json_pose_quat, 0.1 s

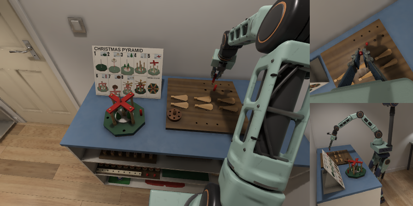R 694 -138 170, 40 -11 -91, -26 -97 0, 13. Base. Head 5 48. Camera -2 142 681, 67 6 -74, 9 -100 0
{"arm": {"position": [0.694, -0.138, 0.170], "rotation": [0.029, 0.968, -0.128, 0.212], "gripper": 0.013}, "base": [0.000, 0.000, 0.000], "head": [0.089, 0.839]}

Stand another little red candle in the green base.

{"arm": {"position": [0.680, -0.080, 0.192], "rotation": [0.028, 0.969, -0.127, 0.209], "gripper": 0.000}, "head": [0.089, 0.837]}
